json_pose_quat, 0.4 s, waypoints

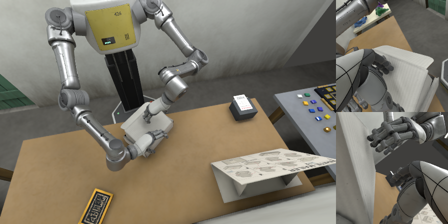R 700 20 104, 5 59 -80, -40 75 53, 87, tips 10 -1 134, 25 103 136, 7 103 135, -11 104 131. L 567 66 157, -11 7 -99, 1 100 7, 87, tips 10 0 134, 25 -102 135, 7 -103 136, -12 -103 131. Base. Camera 1017 -55 877, -51 21 -83, 38 92 0
{"right": {"position": [0.700, 0.020, 0.104], "rotation": [0.086, -0.189, 0.931, 0.301], "gripper": 0.087, "thumb": [0.010, -0.001, 0.134], "index": [0.025, 0.103, 0.136], "middle": [0.007, 0.103, 0.135], "ring": [-0.011, 0.104, 0.131]}, "left": {"position": [0.567, 0.066, 0.157], "rotation": [0.054, -0.004, -0.998, -0.034], "gripper": 0.087, "thumb": [0.010, 0.000, 0.134], "index": [0.025, -0.102, 0.135], "middle": [0.007, -0.103, 0.136], "ring": [-0.012, -0.103, 0.131]}, "base": [0.000, 0.000, 0.000]}

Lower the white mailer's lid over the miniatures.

{"right": {"position": [0.694, -0.043, 0.104], "rotation": [0.080, -0.200, 0.928, 0.303], "middle": [0.006, 0.103, 0.135]}, "left": {"position": [0.565, 0.010, 0.156], "rotation": [0.052, 0.011, -0.998, -0.036], "gripper": 0.086, "index": [0.025, -0.103, 0.136], "middle": [0.007, -0.102, 0.136]}, "base": [0.002, 0.024, 0.048]}
